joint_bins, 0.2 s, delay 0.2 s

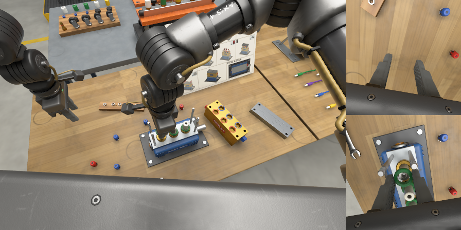R joints 104 -9 -105 116 -64 4 -78, 334 55 140, -3 8 -100, 92 39 0, 30. L joints 113 56 -123 133 -72 0 -83, 383 359 140, 0 0 -100, -92 -39 0, 39. Torso joints 740. Base. Head 3 60. Camera 116 4 619, 50 2 -87, 5 -100 0

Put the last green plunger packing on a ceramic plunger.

126 127 126 126 129 126 126 0 128 128 128 128 128 128 128 88 128 128 128 128 128 128
